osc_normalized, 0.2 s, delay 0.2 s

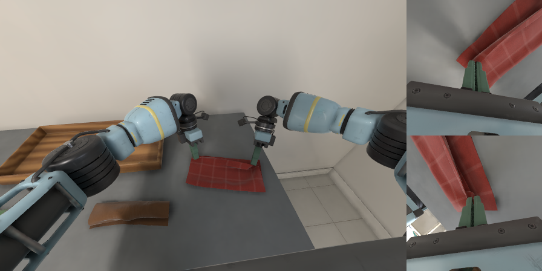R 488 -244 30, -48 26 -84, 74 -39 -55, 3. L 542 -24 32, -31 -14 -94, -86 -38 34, 2. Base. Head -7 45. Camera 168 -10 510, 71 -9 -70, -12 -99 0

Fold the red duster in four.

[0.000, 0.000, 0.000, 0.000, 0.000, 0.000, 0.94, 0.000, 0.000, 0.000, 0.000, 0.000, 0.000, 0.95, 0.000, 0.000, 0.000, 0.000, 0.000]
